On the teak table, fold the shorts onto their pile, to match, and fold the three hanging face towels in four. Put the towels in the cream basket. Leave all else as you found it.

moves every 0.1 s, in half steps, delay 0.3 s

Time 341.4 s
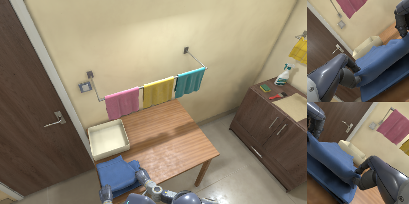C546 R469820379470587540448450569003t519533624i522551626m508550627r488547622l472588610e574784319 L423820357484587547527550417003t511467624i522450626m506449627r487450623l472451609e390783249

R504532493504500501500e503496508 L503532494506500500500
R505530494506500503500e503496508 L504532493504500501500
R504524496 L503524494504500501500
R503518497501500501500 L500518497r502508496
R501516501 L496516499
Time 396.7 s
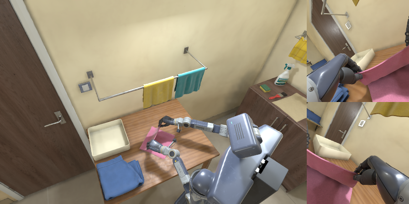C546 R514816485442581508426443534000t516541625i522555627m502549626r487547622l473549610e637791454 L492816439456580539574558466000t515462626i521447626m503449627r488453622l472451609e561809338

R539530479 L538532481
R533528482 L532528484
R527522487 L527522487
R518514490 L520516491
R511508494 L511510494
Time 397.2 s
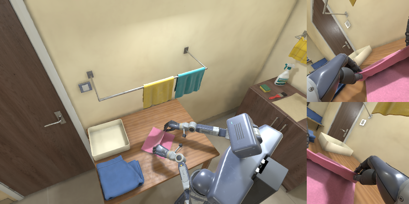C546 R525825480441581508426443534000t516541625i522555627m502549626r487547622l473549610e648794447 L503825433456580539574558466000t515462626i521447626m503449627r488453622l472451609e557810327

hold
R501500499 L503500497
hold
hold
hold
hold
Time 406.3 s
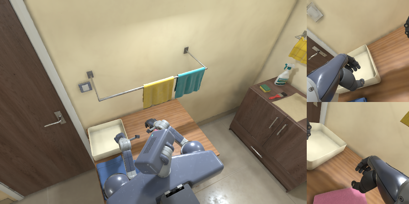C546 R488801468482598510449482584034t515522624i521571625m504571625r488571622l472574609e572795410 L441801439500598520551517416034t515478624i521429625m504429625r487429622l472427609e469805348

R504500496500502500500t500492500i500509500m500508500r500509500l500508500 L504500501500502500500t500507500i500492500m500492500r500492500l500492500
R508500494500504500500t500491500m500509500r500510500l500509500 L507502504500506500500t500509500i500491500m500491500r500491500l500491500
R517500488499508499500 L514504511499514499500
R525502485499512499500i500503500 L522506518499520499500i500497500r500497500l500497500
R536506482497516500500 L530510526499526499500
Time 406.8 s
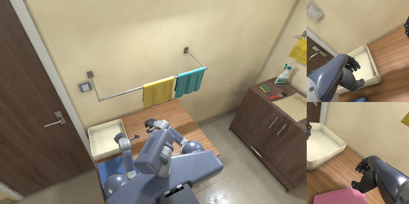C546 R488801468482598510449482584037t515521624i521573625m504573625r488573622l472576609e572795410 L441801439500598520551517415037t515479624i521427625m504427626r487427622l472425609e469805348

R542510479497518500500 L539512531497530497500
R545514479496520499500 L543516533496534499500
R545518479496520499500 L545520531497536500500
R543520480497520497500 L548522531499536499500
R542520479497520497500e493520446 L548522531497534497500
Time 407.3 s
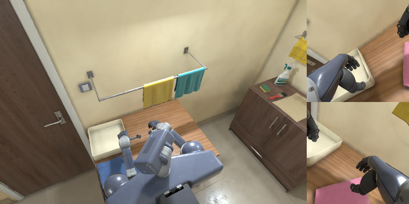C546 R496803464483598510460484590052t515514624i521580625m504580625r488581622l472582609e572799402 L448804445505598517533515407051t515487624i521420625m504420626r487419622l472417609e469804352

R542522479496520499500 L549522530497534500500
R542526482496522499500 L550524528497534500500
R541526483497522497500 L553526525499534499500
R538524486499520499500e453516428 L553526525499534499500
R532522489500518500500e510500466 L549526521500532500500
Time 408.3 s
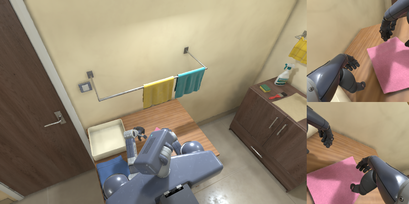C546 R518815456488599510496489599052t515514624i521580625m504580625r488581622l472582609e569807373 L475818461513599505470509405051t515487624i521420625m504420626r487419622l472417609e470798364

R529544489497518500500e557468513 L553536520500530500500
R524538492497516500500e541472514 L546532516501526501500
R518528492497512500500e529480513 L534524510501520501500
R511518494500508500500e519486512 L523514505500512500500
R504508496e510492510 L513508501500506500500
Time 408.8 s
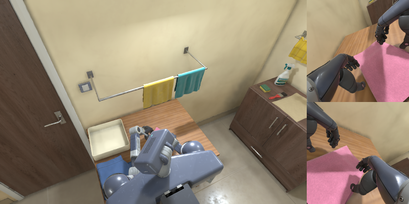C546 R527827453490599509514492599052t515514624i521580625m504580625r488581622l472582609e589798375 L490828468513599499443507418051t515487624i521420625m504420626r487419622l472417609e470791373

Re503496506
R500500497
hold
hold
hold
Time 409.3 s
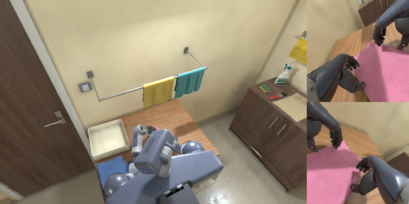C546 R530832453490599509520493598052t515514624i521580625m504580625r488581622l472582609e594795377 L496832470512599497434506425051t515487624i521420625m504420626r487419622l472417609e471788377

hold
hold
L499496499
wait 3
R497506497e500498508 L500508494
R494514497499500499500e503496514 L500516494
R493518499e505494518 L500520494
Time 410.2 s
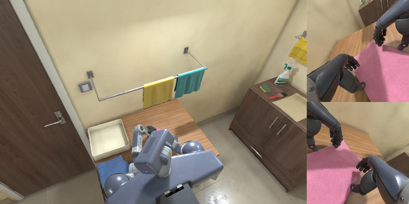C546 R530832453490599509520493598052t515514624i521580625m504580625r488581622l472582609e594795377 L496832470512599498434506425051t515487624i521420625m504420626r487419622l472417609e471788377

R493518499e505494518 L500520494501502499500
R496518499e507492515 L500518494
R499516499e509490514 L500516497
R500512497e509490514 L499514499
R500510497e507492515 L499512499
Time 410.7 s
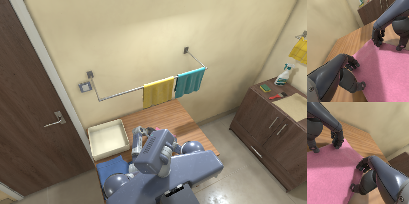C546 R529837453491599508520494598052t515514624i521580625m504580625r488581622l472582609e595793380 L496837469513599498433507426051t515487624i521420625m504420626r487419622l472417609e470789376

R500510497e507490515 L497510497
R500510497e507490515 L498510496
Re505496510
hold
Rt500498501 Lm500499500
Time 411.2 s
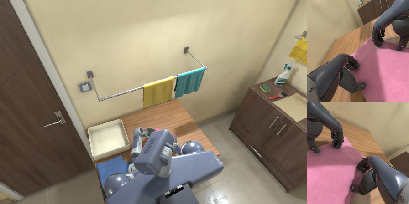C546 R529839453491599509520494598052t515514624i521580625m504580625r488581622l472582609e598790384 L496839469513599498433507426051t515486624i521420625m504420625r487419622l472417609e470789376

hold
Rt500504500i500496500m500496500r500496500l500494500 Lt499495501i500504500m500504500r500504500l501505500
Ri500495500m500495500r500495500 Li500505500m500505500r500505500l501506500
Rt500504500i500495500r500495500l500494500 Lt500495500i500505500m500505500r500505500l500506500
Rt500504500i500495500m500496500r500495500l500494500 Li500505500m500505500r500505500l500506500
Rt500504500i500495500m500496500r500495500l501494500 Lt500495500i500505500m500505500r500505500l500505500
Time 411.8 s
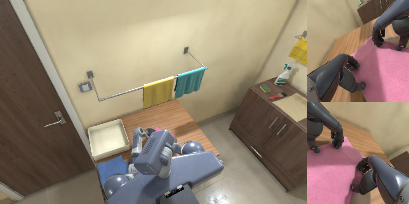C546 R529839452490599508520494598049t515515624i521579625m504579625r488579622l472579609e599790386 L496839469512599498433507426049t515486625i521422625m504422625r488421622l473420609e470789376

Rt500505500i500495500m500496500r500495500l501494500 Li500505500m500505500r500505500l500505500
Rt500500501i500495500m500496500r500495500l500495500 Lt500495500i500505500m500505500r500505500l500505500
Ri500495500m500496500r500495500l500495500 Lt500494500i500505500m500506500r500505500l500505500
Ri500495500m500496500r500495500l500495500 Lt500493500i500505500m500506500r500505500l500505500
Ri500495500m500496500r500495500l500495500 Li500505500m500506500r500505500l500505500
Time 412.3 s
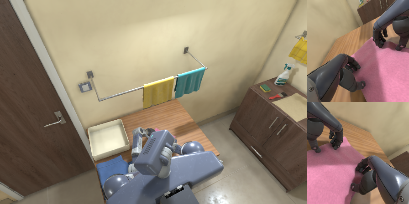C546 R529839452490599508520494598042t515516624i521571625m504573625r488572622l473570609e599790386 L496839469512599498433507426040t515484625i521430625m504428626r488429622l472429609e470789376

Ri500495500m499496500r500495500l500495500 Lt500492500i500505500m500506500r500505500l500505500
Rt500500499i500495500m499496500r500495500l500496500 Lt500491499i500506500m500506499r500506500l500505500
Ri500494500m500495500r500494500l500495500 Lt500497499i500506500m500507499r500506500l500505500
Ri500494500m500495500r500494500l500495500 Li500506500m500507499r500506500l500505500
Ri500493499m500495500r500494500l500495500 Li500506500r500506499l500505500
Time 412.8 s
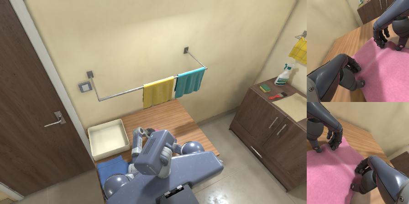C546 R529839452490599508520494598036t515515625i521564626m504568625r488565622l472562609e599790386 L496839469512599498433507426029t516481625i521437626m504436626r488436622l472437609e470789376

Ri500493499m500495500r500494500l500495500 Li500507500m500506500r500506499l500505500
Ri500493500m500495500r500494499l500495500 Li500507499m500506499r500506499l500505500
Ri500494500m500495500r500493499l500495500 Li500508498m499506499r500506500l500505500
Ri500493499m500495500r500494499l501496500 Li500507498m499506499r500506500l501505500
Ri500492498m500495500r500495500 Lm500506500r500506500
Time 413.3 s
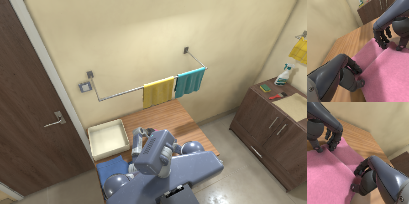C546 R529839453490599508520494598031t515514624i521557626m504562625r488556622l472554609e599790386 L497839469513599498433507426021t515480624i521445627m505443626r488444622l472445609e470789376

Rm500495500r500495500 Lm500505500r500506499
Rm500494500 Lt500495500i500501500m500501500l500501500
Rm500494499 Lt501480497i499508497m500504498
Rt501515499i499496498m500497498 Lt503466490i498515493m501508495
Rt502530495i498489495m500494497 Lt504457483i497520490m501512494
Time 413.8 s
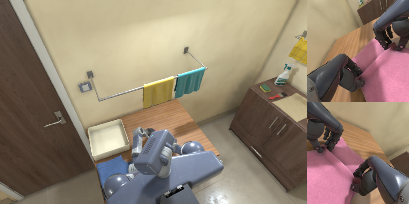C546 R529839453490599509520494598023t514514624i521548625m504556626r487548622l473549609e599790386 L497839469513599498433507426014t515480624i521452625m504450626r487451622l473451609e470789376

Rt504541488i497483491m500491495 Lm501512494r501506497
Rt504536486i498483491m500490496
Rt503534486m501489496 Lt504462483m501512494
Rt503534485m501490496
Rt503535485m500489496 Lr501503499
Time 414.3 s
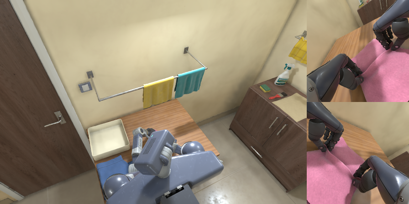C546 R529839453490599508520494598004t516529623i520545624m504551624r488546622l473549609e598790386 L497839469513599498433507426003t516471624i521454624m505452625r487454621l472451609e470789376

R501508499t503536484m499488495
hold
hold
Rt503536484m499489495
R500508497
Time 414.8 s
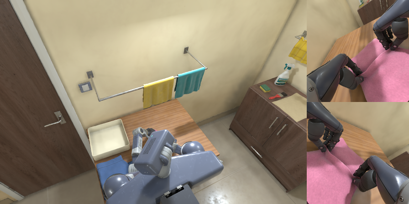C546 R529839453490599509520493598001t516530623i521545624m505547625r488546622l473549609e598790385 L497839469513599498433508426002t516470624i521454624m507452625r488455621l472451609e470789376

R500504497e504494507 L496506496
R503498497e509486517 L497500497
R503488497t504537483m501490494e512482522 L497490497
R501476496e508486518 L496476496
R500462497i497481490e503490511 L496460496
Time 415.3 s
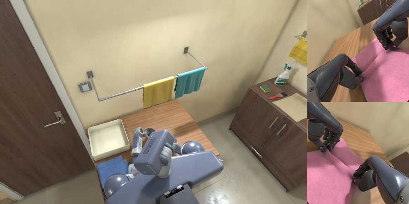C546 R529839453491599509520493598000t516531624i521546624m504546625r488546622l473549609e599789386 L497839469513599498433507426002t516470624i521454624m507452626r488455621l472451609e470789376

R500452497e503494508 L498452496
R501448496e502494510 L500448497
R500448497 L499448499
R500450497501500499500 L497448500501500499500
R500450497 L496448499
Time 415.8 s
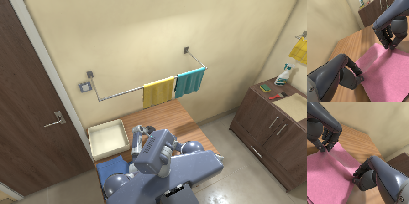C546 R529830453491599508520494598000t516532624i521546624m504546625r488546622l473549609e601786390 L496830469513599498433507426002t516470624i521453624m507452626r488456621l472451609e471789376

R500450497503500500500 L497448497503498500500
R500450497504498498500 L496448496503498500500e510492504
R499450499503496497500 L494450495503498497500
R497452500503496497500 L494452495503496497500
R494460500504496498500 L493460496503494500500
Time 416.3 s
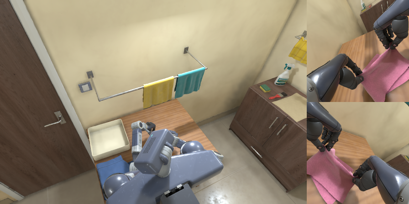C546 R529816453491599510520492598000t516532624i521546624m504546625r488546622l473549609e600785393 L496816469513599500434509425002t516470624i521453624m507452626r488456621l472451609e472787377

R497470500504494498500e505486515 L493468496503494500500
R499478499 L494478495
R499486499 L497486494501498499500
R499494499 L497494497
hold
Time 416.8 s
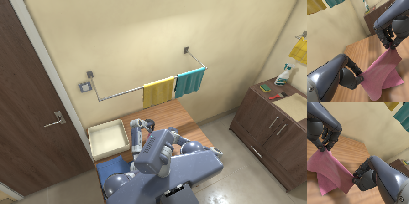C546 R529806453492599513516489598000t516532624i521546624m504546625r488546622l473549609e600783398 L495806468514599503437511423002t516469624i521453625m507452626r488456621l472451609e473786377

hold
hold
hold
hold
hold
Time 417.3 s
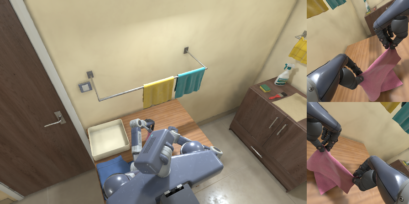C546 R528805454492599513516489598000t516532624i521546624m504546625r488546622l473549609e599783399 L494805468515599503438512423002t516469624i521453625m507452626r488456621l472451609e473787377

hold
hold
hold
hold
hold
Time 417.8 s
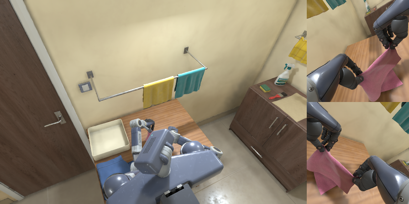C546 R528805454492599513516489598000t516532624i521546624m504546625r488546622l473549609e599783399 L494805468515599503438512423002t516469624i521453625m507452626r488456621l472451609e473787377

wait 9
R497502497 L496502499
R492508500 L490508502
R486516503501500499500 L485516505501502499500
R480524506 L480524509
R475530509503502500500 L475528512503502500500
R473532511 L473530513503502500500
R472534509501502499500 L473532513503502500500
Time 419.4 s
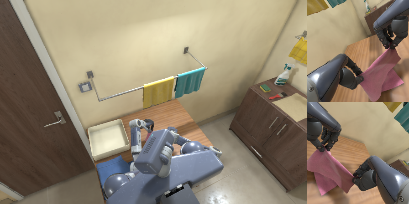C546 R527807454493599513516488598000t516532624i521546624m504546625r488546622l473549609e598784400 L493807469515599504438512423002t516469624i521453625m507452626r488456621l472451609e473787377

R473532508503502497500 L473532513503502500500
R476530508 L476530511501502499500
R479528508503502500500 L478526509501502499500
R485520505e488504510 L485518507
R490512502 L489510503
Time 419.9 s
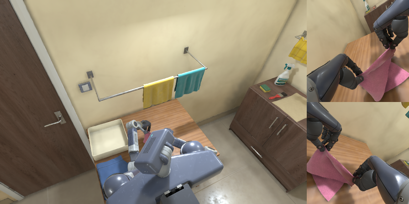C546 R520815458494599515517487598000t516532624i521547624m504546625r488546622l473549609e592788403 L486816473516599505436514424002t516469624i521453625m507452626r488456621l472451609e469787379

R494504500 L494504500
hold
hold
hold
hold
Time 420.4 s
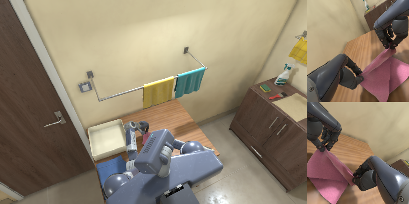C546 R516820460494599516518486597000t516532624i521547624m504546625r488546622l473549609e589789405 L483820475517598505435515425002t516469624i521453625m507452626r488456621l472451609e466786380

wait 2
R497500500 L496502499
R493500502 L492506500503500500500
R485502505501498501500 L485514505
R478502509 L479522508
R472504512502498504500 L473526511501500499500
R469504512502498504500 L472530512
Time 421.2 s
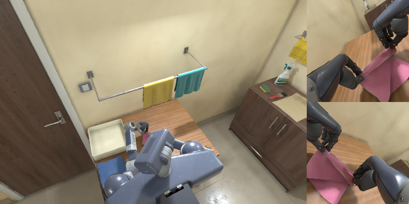C546 R515821460494599516518485597000t516532624i521547624m504546625r488546622l473549609e589789405 L482822476516598506435516425002t516469624i521453625m507452626r488456621l472451609e466786380

R469504512503498503500 L472530512503500500500
R469506512503496503500 L473530511504502498500
R472506512504496504500 L475528509
R475504509504498504500 L479524508503502500500
R482502505504498501500 L485518505
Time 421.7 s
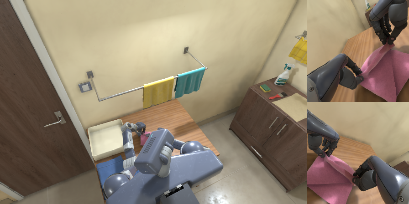C546 R507822464491598517517484597000t516532624i521547624m504546625r488546622l473549609e583791408 L475830480517598507435517426002t516469624i521453625m507452626r488456621l472451609e462784383

R489500503 L490512502t503463483
R494500500501500501500 L496506499
L497504497
hold
hold
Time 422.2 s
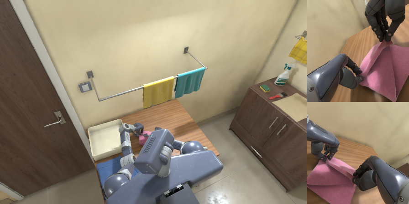C546 R502823467489597520515482597000t516532624i521547624m504546625r488546622l473549609e580791410 L471835482518598508435518427002t517469624i521453625m507451626r488456621l472451609e457781386

R499498499 L494498497t502468486i498516492m498510494r500498500l499497501
R497498500 L491492497t500486495i500497500m498495499r499490501l497488502
R494500503500498500500e499492510 L487480499500498500500t499509500i500474502m499477500r497470502l498476501
R492500503500496500500 L484470499501494499500t499518501i500470501m500468501r500469501l501471499
R489502503500494500500 L483460495501490499500t498524502i499475499m500475499
R487504502503494500500 L484456488501486499500t499513501m500489499r502490499
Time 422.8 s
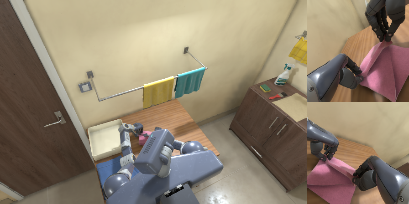C546 R502824467488597520515482597000t516532624i521547624m504546625r488546622l473549609e579792410 L470834482518598508435518427003t516468624i521451625m504450626r487452621l471447610e457780386

R486506503503494500500 L483456484501482496500t500504500i500496499m500498499l501497499
R486506503503494500500 L481460482501480496500t500499500
R486506506503492500500 L478462485503478494500e516518480
R486508506503492500500 L481464485504478493500
R486508503503494500500 L481468482504478493500
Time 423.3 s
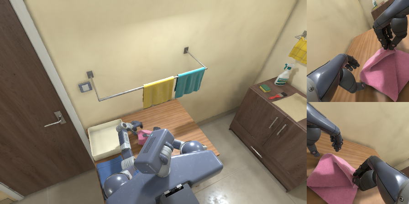C546 R499825469487597520511481598000t517532624i521547624m504546625r488546622l473549609e579790412 L466824481519598512443520420053t515488625i520420625m504419625r488420622l472418609e459785382

R486506503501494499500 L483470484504480493500
R487508505501494499500 L483472484503480494500
R486508506503496500500 L485474483504478496500
R486508506503496500500 L488476481504478496500
R487508505501496499500 L491478478504480496500
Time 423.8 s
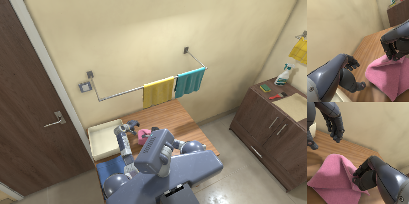C546 R495827471487597521504480598000t517532624i521547624m504546625r488546622l473549609e577790413 L461815477521596519462526411052t515487625i521420625m504419625r488419622l472418609e463791375

R487508505501496499500 L489478476504480498500
R486508506503496500500 L492480476506480500500
R487508507503496500500 L494482475507480498500
R487510505 L495484473504480498500
R489508503501498499500 L497488477503484500500
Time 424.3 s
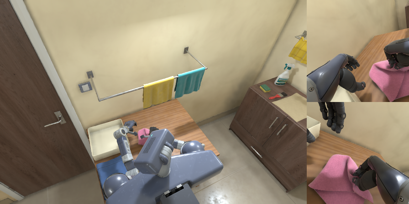C546 R492830473487597522500478598000t517532624i521547625m504546625r488546622l473549609e575790415 L458809473520594527482531407052t515487625i521420625m504419625r488419622l472418609e466796368

R492506503 L498492482503488500500
R494504503 L500494486503490500500
L500496492503494500500
R499500499 L500498494
hold
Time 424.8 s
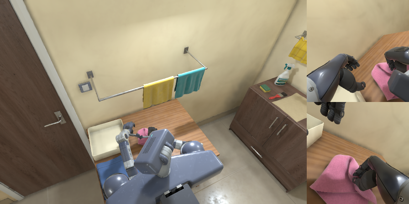C546 R489832475487597523498477597000t517532624i521547625m504546625r488546622l473549609e573790416 L456805467516593534497535406052t515487625i521420625m504419625r488419622l472418609e468800360

hold
hold
R504498498e506494505 L501498493500498500500
R508496500500498500500 L504498487
R518492504 L509498479500496500500
R526490505500496500500 L518498470499494499500
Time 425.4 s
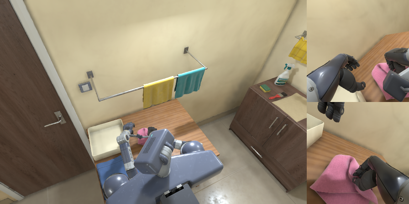C546 R489833475487597523498477597000t517532624i521547625m504546625r488546622l473549609e572790416 L456805466515592536500536407052t515487625i521420625m504419625r488419622l472418609e469801358

R537486507501496501500 L524500463499492499500
R544484509501494501500 L529500458500490497500
R548486510499494501500e546482489 L536502459499490499500e507512457
R550490511499494501500e545478490 L541504462499488499500
R550492509499494501500e546478486 L547508468497488497500
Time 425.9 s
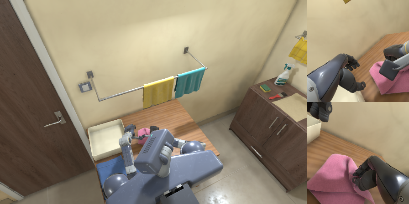C546 R494831477486596523496477597000t517532624i521547625m504546625r488546622l473549609e579788415 L460805460514592536505535407052t515487625i521420625m504419625r488419622l472418609e469804352

R550492509499494501500 L552510472497488497500
R550490509499492501500 L555512477496490499500
R553492506499492501500 L555516480496490499500
R553494506499492501500 L553518482496490499500
R553496506499492501500e543462486 L550518482497492497500
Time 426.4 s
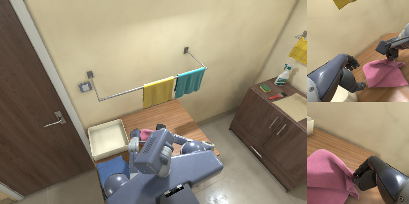C546 R508828480483596521491477597000t517532624i521547625m504546625r488546622l473549609e591783410 L472807451511593535516534407052t515487625i521420625m504419625r488419622l472418609e470807341

R551496507499492501500 L549520486497494497500
R550498506499490501500 L549524489496494499500
R550498506499490501500 L548524490496494499500
R550498503497490500500 L546526492496496499500
R544498503499492499500 L540524496497496500500
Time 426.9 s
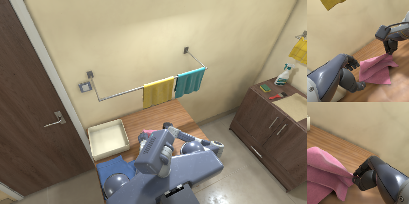C546 R522827482480596518483478596000t517532624i521547625m504546625r488546622l473549609e603774405 L486812447510594533524530408052t515487625i521420625m504419625r488419622l472418609e471807337

R533498503500494500500 L532520498497498500500
R521498501500494500500 L521512498
R514498500500496500500 L511508497499500499500
L504504498
hold
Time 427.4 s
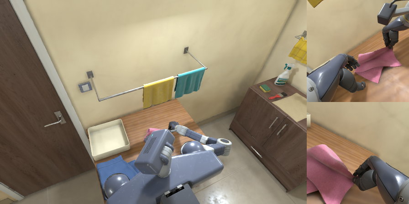C546 R534827483478596515476480595000t517532624i521547625m504545625r488546622l473549609e611763403 L498819446509595530528527408052t515487625i521420625m504419625r488419622l472418609e473807337

hold
hold
hold
hold
R498498496
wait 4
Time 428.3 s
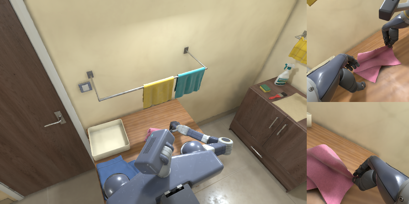C546 R536827483478596515474480594000t517532624i521547625m504545625r488546622l473549609e612761403 L499820446510595530528526408052t515487625i521420625m504419625r488419622l472418609e474806337

R499498499e495528485
Re489554468
Re485562464
Re479562464
Re472562465
Re467562466
Re462562467
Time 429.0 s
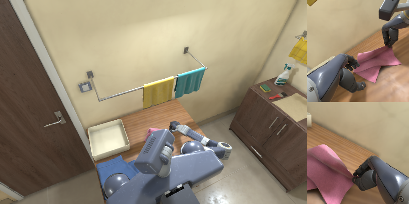C546 R536827483478596515474480594000t517532624i521547625m504545625r488546622l473549609e610770397 L499820446510595530528526408052t515487625i521420625m504419625r488419622l472418609e474806337

Re455562469
R497496497e448560470
Re444556472
Re438552475
Re436548478 L500498497
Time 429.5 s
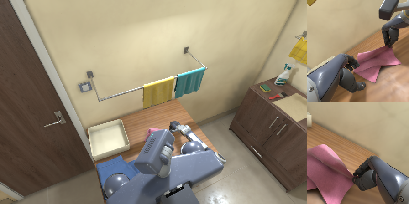C546 R536827483478596515474480594000t517532624i521547625m504545625r488546622l473549609e601787388 L499820446510595530528526408052t515487625i521420625m504419625r488419622l472418609e474806337

Re434542482
Re435536485
Re436530489
R500500497t502534485m501492495r500501500e442524492
R500504497t501524491i499492496m500502499r499509501l497508502e464514494
